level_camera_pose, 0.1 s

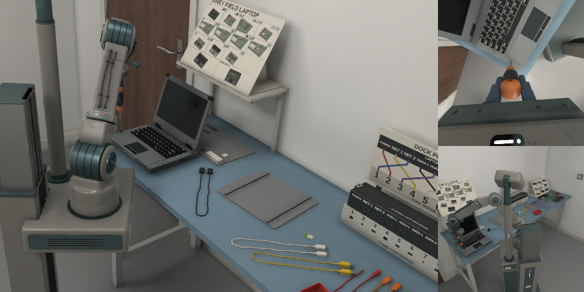R -334 811 1822, 5 100 0, -29 1 -96, 31. Base. Camera 1013, 4 48 87, 100 -8 0
R417703706505600500471501404031 B500500500

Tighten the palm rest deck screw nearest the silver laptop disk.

R417703706504600499428502431022
